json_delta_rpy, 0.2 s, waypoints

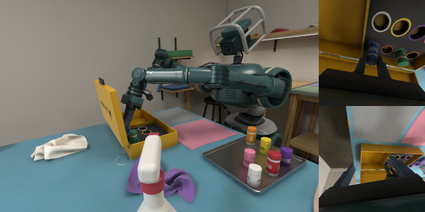R 466 -185 167, 46 21 -86, -43 90 0, 100. L 663 -1 76, 42 3 -91, -7 100 0, 28. Base. Camera 792 669 338, -38 -88 -29, -91 41 -6

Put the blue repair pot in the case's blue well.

{"left": {"position": {"x": 0.0, "y": 0.0, "z": -8.2}, "grip": 0.20}}
